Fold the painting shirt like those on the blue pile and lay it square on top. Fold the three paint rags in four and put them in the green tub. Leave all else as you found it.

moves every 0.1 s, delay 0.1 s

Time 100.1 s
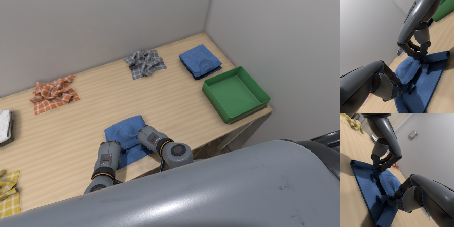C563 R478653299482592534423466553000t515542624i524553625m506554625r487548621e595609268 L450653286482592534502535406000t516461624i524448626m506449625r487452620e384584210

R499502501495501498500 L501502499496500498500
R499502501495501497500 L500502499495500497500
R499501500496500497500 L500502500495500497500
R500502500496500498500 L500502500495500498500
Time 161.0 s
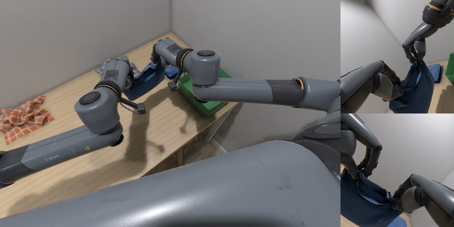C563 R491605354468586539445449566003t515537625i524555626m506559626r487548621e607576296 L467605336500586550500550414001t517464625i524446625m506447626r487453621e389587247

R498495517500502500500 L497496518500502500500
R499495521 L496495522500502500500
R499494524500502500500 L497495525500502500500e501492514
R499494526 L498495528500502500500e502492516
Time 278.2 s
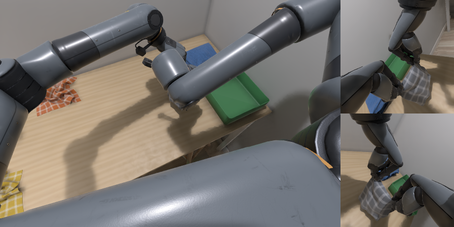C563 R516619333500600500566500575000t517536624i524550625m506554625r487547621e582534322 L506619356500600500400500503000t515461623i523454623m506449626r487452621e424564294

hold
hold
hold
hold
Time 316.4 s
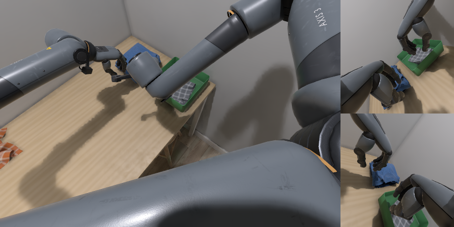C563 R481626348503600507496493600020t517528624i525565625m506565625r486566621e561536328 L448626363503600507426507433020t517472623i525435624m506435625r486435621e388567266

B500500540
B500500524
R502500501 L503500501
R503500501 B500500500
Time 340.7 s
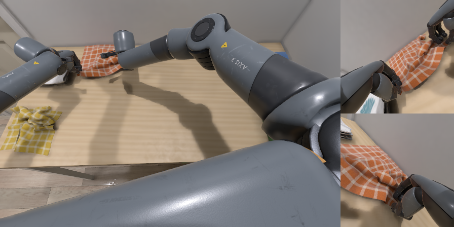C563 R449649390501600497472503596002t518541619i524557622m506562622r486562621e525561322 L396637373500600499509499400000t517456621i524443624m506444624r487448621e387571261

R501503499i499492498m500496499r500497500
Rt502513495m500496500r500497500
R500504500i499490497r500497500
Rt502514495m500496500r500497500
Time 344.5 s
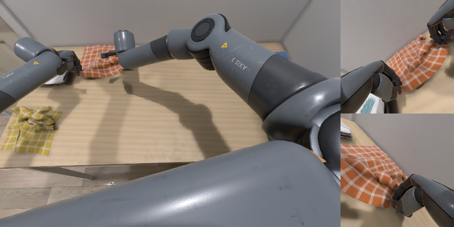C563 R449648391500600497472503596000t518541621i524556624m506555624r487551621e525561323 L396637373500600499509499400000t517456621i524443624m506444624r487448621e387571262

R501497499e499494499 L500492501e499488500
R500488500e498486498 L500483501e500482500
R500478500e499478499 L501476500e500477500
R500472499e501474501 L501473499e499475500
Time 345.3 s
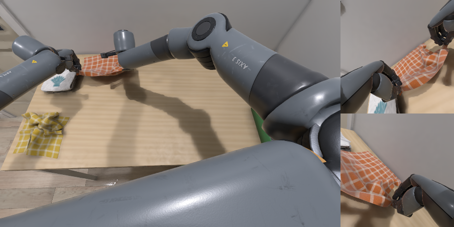C563 R449649390500600497472503596000t517541621i524557624m506555624r487551621e525562322 L396636373500600499509499400000t517456621i524443624m506444624r487448621e387570261

L500497500
hold
hold
hold
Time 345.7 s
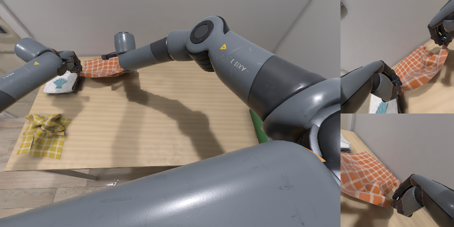C563 R449650390501600496472504596000t517541621i524557624m506555624r487551621e525562322 L396637373500600499510499400000t517456621i524443624m506444624r487448621e387570261

hold
hold
hold
hold
R502497498500499500500 L502498498
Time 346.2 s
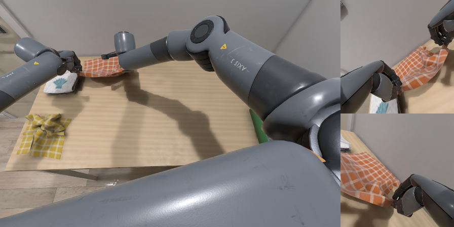C563 R449650390501600497472503596000t517541621i524557624m506555624r487551621e525562322 L396637373500600499509499400000t517456621i524443624m506444624r487448621e387570262

R505492496500497500500 L505495495
R508487493499496500500 L508492492499500499500
R511484490499495500500 L511490489
R513480488499493499500 L513488487499499499500
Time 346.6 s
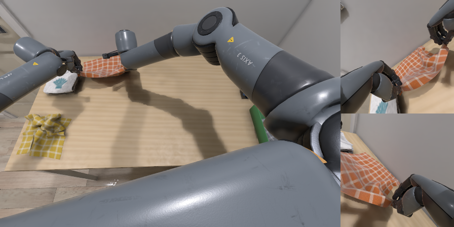C563 R451647388501600496468504595000t517541621i524557624m506555624r487551621e530558325 L398635371500600499509499400000t517456621i524443624m506444624r487448621e386570260

R514477487499492499500 L515487485499500499500
R516476485499491500500 L516485484498500499500
R517476484498491500500i499485494e530472504 L518484483498500499500
R518475484498492500500e528472502 L519483482498500499500
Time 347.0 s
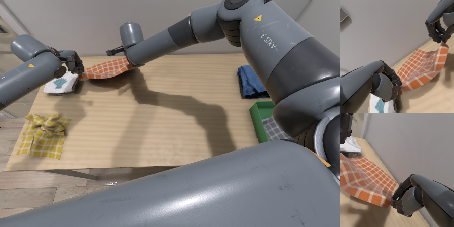C563 R458636382501600496456504590000t517541621i524557624m506554623r487551621e545545329 L406629364502600497510497401000t517456621i524443624m506444624r487448621e382566254

R518476484498493499500 L519483482498500499500
R518477483497494499500 L519482482498500499500
R518476483497495499500 L519481482498501499500
R519477484497496499500 L518481482497501499500
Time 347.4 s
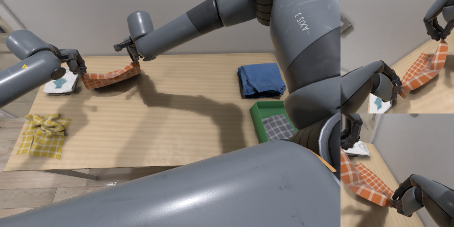C563 R465625375502600494447506585000t517542621i524557624m506554623r487551621e557535328 L414621356503600495510494401000t517456621i524443624m506444624r487448621e380563250

R519478484497496499500 L519480483
R519478484497496499500e522479492 L520480483498500499500e497487495
R519478484498496499500e522479491 L519480482498500499500
R519479483498496499500e522481490 L519480482498501499500
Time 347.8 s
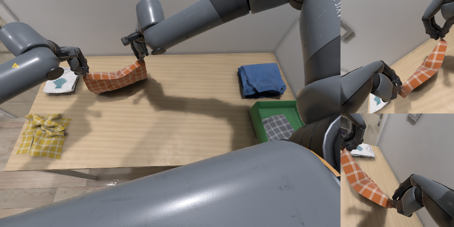C563 R473617369504600492443509581000t517542621i524557624m506554623r487551621e564529326 L421614350504600492509492401000t517456621i524443624m506444624r487448621e378559248

R520480483497496499500 L520480482497501499500
R520481483497496499500 L521482482
R521482483497497499500 L521483482498500499500
R521482482497497499500 L521483483498501498500
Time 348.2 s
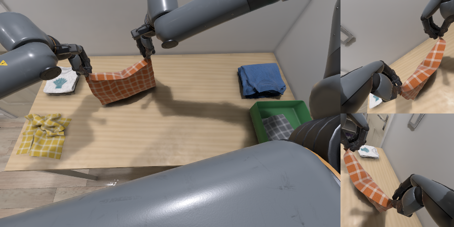C563 R481608362505599489438511578000t517542621i524557624m506554623r487551621e575522322 L430606342505599489508489401000t517456621i524443624m506444624r487448621e377555247

R521483482497497500500 L521484482497501498500
R521484482497497500500 L522486481
R522485482497498499500 L522486481498500499500
R522485481498498499500e521492482 L523487482498501499500
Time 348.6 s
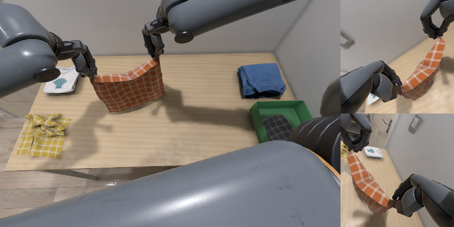C563 R492600353506599486434515574000t517542621i524557624m506554623r487551621e588517313 L440598333507599486507486401000t517456621i524443624m506444624r487448621e377552247

R522486481498498499500e521493481 L523488482497501499500
R521488482497498499500e521495481 L522489482
R521490483497498499500e520497481 L520489484498500499500
R519491485498498499500 L518491486498501499500
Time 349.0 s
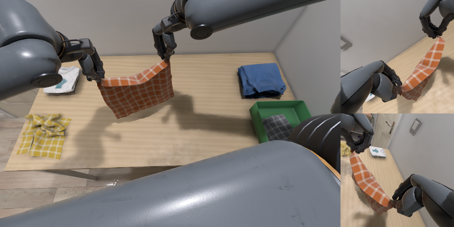C563 R501594345507598483432517572000t517542621i524557624m506554623r487551621e597515305 L450593325508598484506483402000t517456621i524443624m506444624r487448621e378551249

R515492487498499499500 L517494487e504505509
R511494490498499499500 L515495490499501500500e507527512
R508496493 L509496494e511548511
L502499497499500499500e509537505
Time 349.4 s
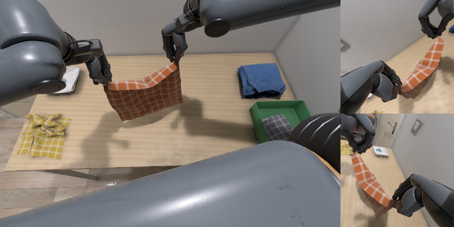C563 R507591341508598482431519570000t517542621i524557624m506554623r487551621e602515300 L456591320508598482505482402000t517456621i524443624m506444624r487448621e379555252

R501500499 L499500499
hold
hold
hold
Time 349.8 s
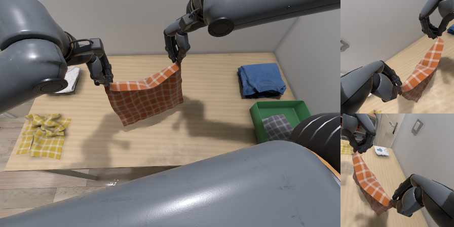C563 R508591339509598481431520570000t517542621i524557624m506554623r487551621e603515299 L457590319509598481505481402000t517456621i524443624m506444624r487448621e381565253

hold
hold
L500499500e502503502
hold
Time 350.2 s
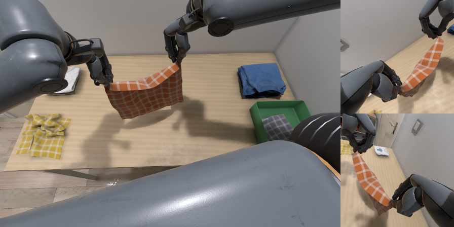C563 R508591339509598481431520570000t517542621i524557624m506554623r487551621e603515299 L456590319509598481505481402000t517456621i524443624m506444624r487448621e381565253

hold
hold
hold
hold
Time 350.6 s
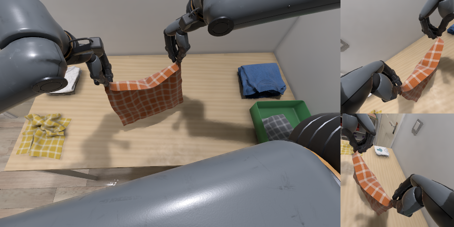C563 R508590339509598481431520570000t517542621i524557624m506554623r487551621e603515299 L457590319509598481505481402000t517456621i524443624m506444624r487448621e381565254

B500500499
B500500497
B500500495
B500500493
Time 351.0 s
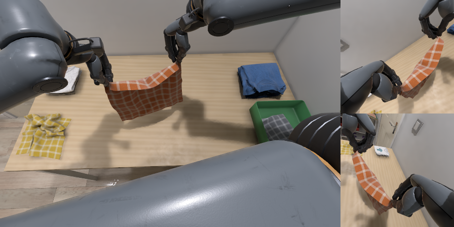C563 R508590339509598481431520570000t517542621i524557624m506554623r487551621e603515299 L457590319509598481505481402000t517456621i524443624m506444624r487448621e382565254

B500500492
B500500490
B500500489
B500500487
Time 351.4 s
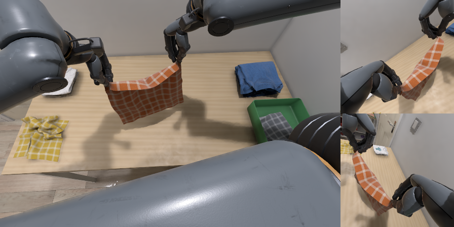C563 R508590339509598481431520570000t517542621i524557624m506554623r487551621e603515298 L457590319509598481505481402000t517456621i524443624m506444624r487448621e382565254

B500500487
B500500486
B500500485
B500500483
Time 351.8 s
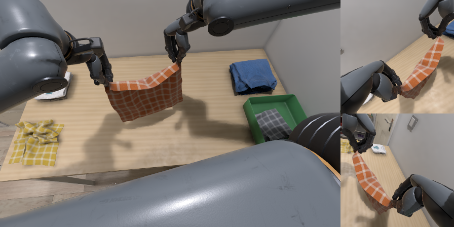C563 R508590339509598481431520570000t517542621i524557624m506554623r487551621e603515298 L457590319509598481505481402000t517456621i524443624m506444624r487448621e382565254

B500500483
B500500483
B500500482
B500500482
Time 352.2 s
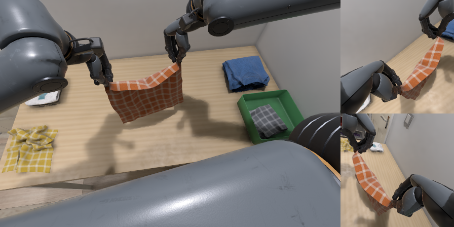C563 R508590339509598481431520570000t517542621i524557624m506554623r487551621e603515298 L457590319509598481505481402000t516456621i524443624m506444624r487448621e382565254

B500500482
B500500483
B500500483
B500500483
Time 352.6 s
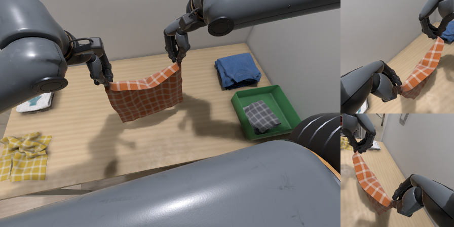C563 R508590339509598481431520570000t517542621i524557624m506554623r487551621e603515298 L457590319509598481505481402000t516456621i524443624m506444624r487448621e382565254

B500500484
B500500485
B500500486
B500500487
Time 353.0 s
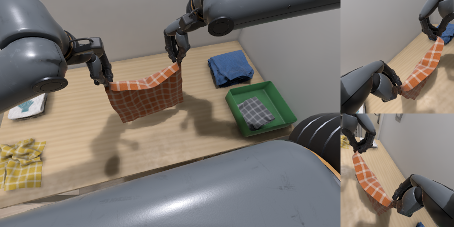C563 R508590339509598481431520570000t517542621i524557624m506554623r487551621e603515298 L457590319509598481505481402000t516456621i524443624m506444624r487448621e382565254

B500500489
B500500490
B500500491
B500500493
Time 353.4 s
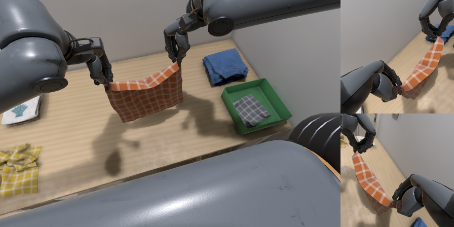C563 R508590339509598481431520570000t517542621i524557624m506554623r487551621e603515298 L457590319509598481505481402000t516456621i524443624m506444624r487448621e382565254

B500500495
B500500496
hold
hold
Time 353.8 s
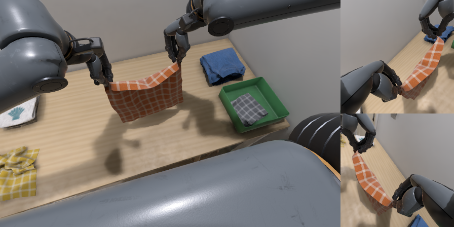C563 R508590339509598481431520570000t517542621i524557624m506554623r487551621e603515299 L457590319509598481505481402000t516456621i524443624m506444624r487448621e382565254

hold
B500500499
B500500498
B500500497
B500500496
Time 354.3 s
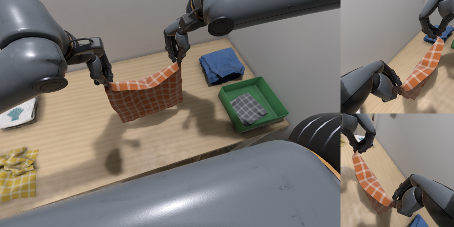C563 R508590339509598481431520570000t517542621i524557624m506554623r487551621e603515299 L457590319509598481505481402000t516456621i524443624m506444624r487448621e382565254

B500500495
B500500494
B500500494
B500500493
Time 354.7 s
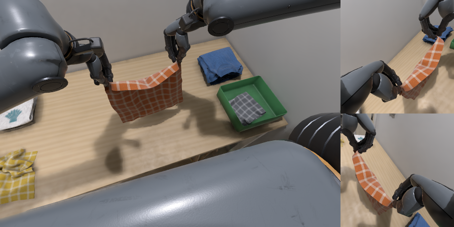C563 R508590339509598481431520570000t517542621i524557624m506554623r487551621e603515299 L457590319509598481505481402000t516456621i524443624m506444624r487448621e382565254

B500500493
B500500492
B500500492
B500500492
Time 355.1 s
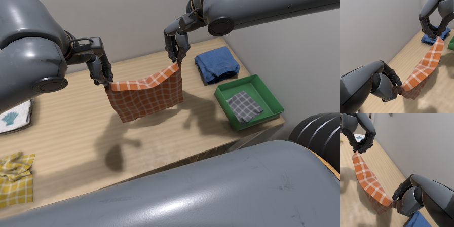C563 R508590339509598481431520570000t517542621i524557624m506554623r487551621e603515298 L457590319509598481505481402000t516456621i524443624m506444624r487448621e382565254

B500500492
B500500491
B500500491
B500500491
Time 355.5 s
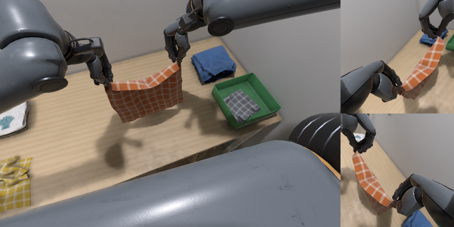C563 R508590339509598481431520570000t517542621i524557624m506554623r487551621e603515298 L457590319509598481505481402000t516456621i524443624m506444624r487448621e382565254

B500500491
B500500491
B500500491
B500500491
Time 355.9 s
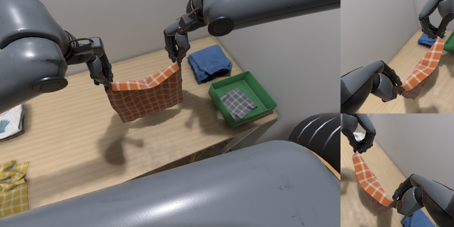C563 R508590339509598481431520570000t517542621i524557624m506554623r487551621e603515298 L457590319509598481505481402000t516456621i524443624m506444624r487448621e382565254

B500500492
B500500492
B500500493
B500500493
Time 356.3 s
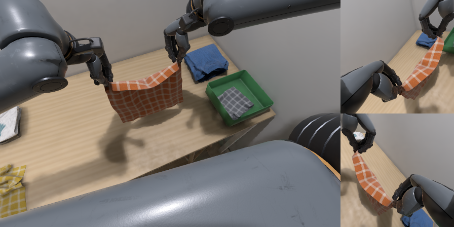C563 R508590339509598481431520570000t517542621i524557624m506554623r487551621e603515299 L457590319509598481505481402000t516456621i524443624m506444624r487448621e382565254

B500500494
B500500494
B500500495
B500500495
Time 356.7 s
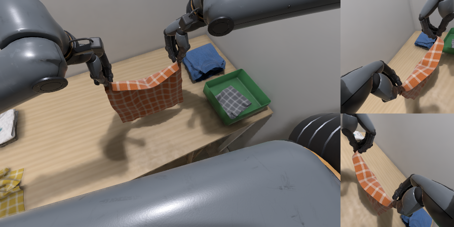C563 R508590339509598481431520570000t517542621i524557624m506554623r487551621e603515299 L457590319509598481505481402000t516456621i524443624m506444624r487448621e382565254

B500500496
B500500497
B500500498
hold
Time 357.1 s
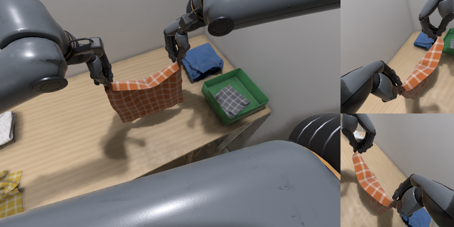C563 R508590339509598481431520570000t517542621i524557624m506554623r487551621e603515299 L457590319509598481505481402000t516456621i524443624m506444624r487448621e381565254

hold
hold
R501504500 L500502500
R501508500 L499505500
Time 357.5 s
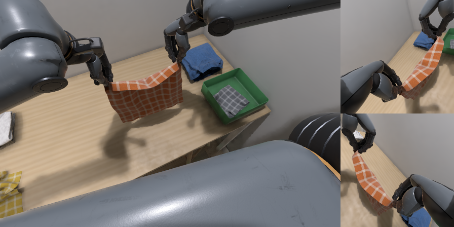C563 R508591339509598481431520570000t517542621i524557624m506554623r487551621e603515299 L457590319509598481505481402000t516456621i524443624m506444624r487448621e382566253

R501512501 L499509500
R501515502 L498511500
R502518503 L497512501
R501519503 L497514501
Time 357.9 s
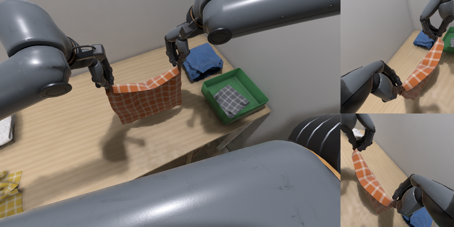C563 R509596340509598481431520570000t517542621i524557624m506554623r487551621e603516300 L456594319509598481505481402000t516456621i524443624m506444624r487448621e381567252

R500519503 L497514503
R500517505500499500500 L496514504
R498515509 L495513507499500500500
R495513512499500500500 L494512511
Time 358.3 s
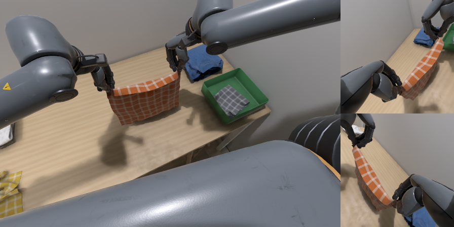C563 R508605343509598481431520569000t517542621i524557624m506554623r487551621e600519304 L454601321509598480505480402000t516456621i524443624m506444624r487448621e381569250

R494511515 L493511515499500500500
R493510518499500499500e484499514 L492511517498500499500
R493510518499500499500 L491511518
R493510517 L491511517
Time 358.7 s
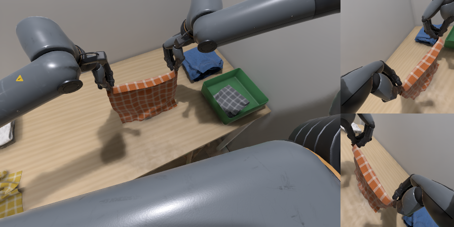C563 R505610350510597479431522569000t517542621i524557624m506554623r487551621e594520310 L451606328510597478505478403000t516456621i524443624m506444624r487448621e382571252

R494511515 L493511516500500500500
R494511514500500500500 L493512515
R494512514 L493513515
R494511514 L493513515
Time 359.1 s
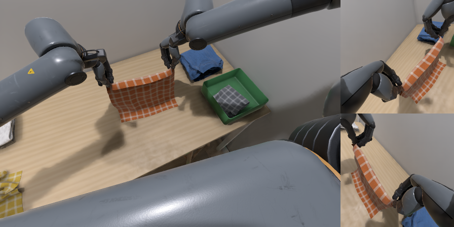C563 R503614355510597478431523569000t517542621i524557624m506554623r487551621e590522314 L448610334510597478505477403000t516456621i524443624m506444624r487448621e384572253

R494512513 L493513515
R494512513 L494513515
R495512513 L494513514
R495512513501500500500 L494514513
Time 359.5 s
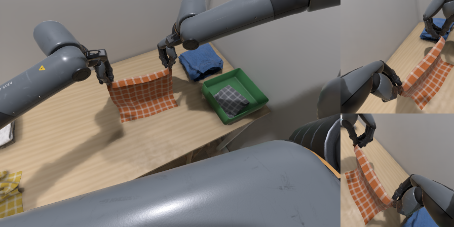C563 R500619361510597478431523569000t517542621i524557624m506554623r487551621e585525318 L445616341510597478505477403000t516456621i524443624m506444624r487448621e385574256

R495513513502500500500e488505507 L494514513502500500500
R495514512502500501500 L494514513502500501500
R494513512502500501500 L494514512502500501500
R495514511502500501500 L495514511503500501500
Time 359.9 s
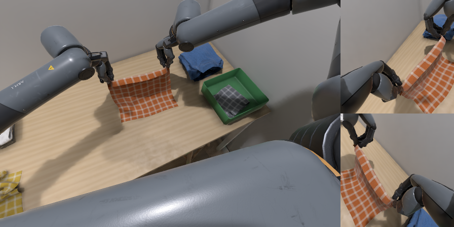C563 R497626367509597480431521569000t517542621i524557624m506554623r487551621e579528322 L442622348509598480505479402000t516456621i524443624m506444624r487448621e388577258

R496513511503500501500 L495515510503500501500
R497513510503500501500 L495514510502500501500
R496511508 L496512508502500501500
R497510507502500501500 L497510507
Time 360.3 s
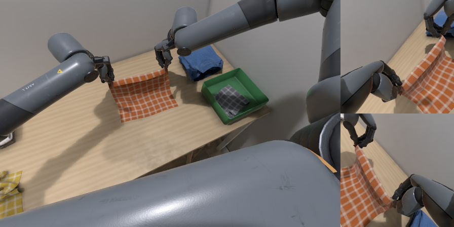C563 R495631371508598483431518570000t517542621i524557624m506554623r487551621e576533324 L440628352508598483505482402000t516456621i524443624m506444624r487448621e389579258

R497507505 L498508505
R499505504 L498505504501500500500
hold
hold
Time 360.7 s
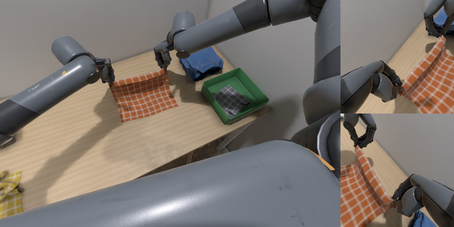C563 R495634373507598484430516570000t517542621i524557624m506554623r487551621e575535325 L439631354507598484505483402000t516456621i524443624m506444624r487448621e390580259

R500500500
hold
L500500500
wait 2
R500500499 L500500499
R501501496501500500500 L501501497501500501500
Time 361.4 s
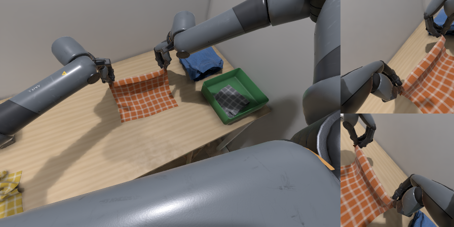C563 R495634373507598484430516570000t517542621i524557624m506554623r487551621e575535325 L439631354507598484505483402000t516456621i524443624m506444624r487448621e390580259

R502503493502501500500 L502502495502500501500
R504505489502501501500 L503505491503501501500
R505506485503501502500 L504507488503501502500
R506508482504502502500 L504508486504501502500e495502488
